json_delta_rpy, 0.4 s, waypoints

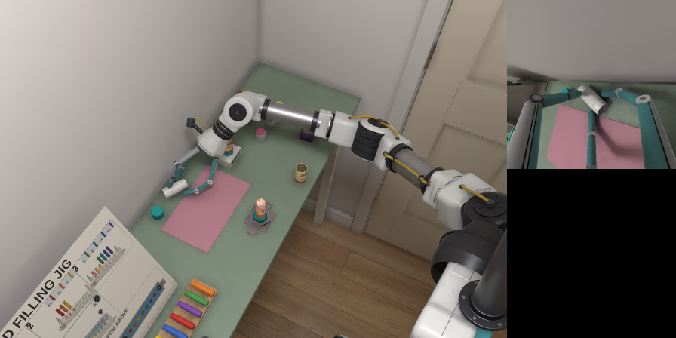R 795 -33 27, 30 64 -71, -20 -68 -70, 46, tips 0 -29 200, 26 15 200, -25 15 200. Base. Camera 164 471 1161, 35 -48 -81, -81 -59 0

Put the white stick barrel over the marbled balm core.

{"arm": {"position": {"x": -0.1, "y": -0.3, "z": -1.7}, "rotation": {"roll": 0.1, "pitch": 0.5, "yaw": -0.2}, "grip": 0.21, "thumb": {"thumb_x": 0.0, "thumb_y": 6.0, "thumb_z": 0.0}, "index": {"index_x": -5.0, "index_y": -3.0, "index_z": 0.0}, "middle": {"middle_x": 5.2, "middle_y": -3.4, "middle_z": -0.1}}}
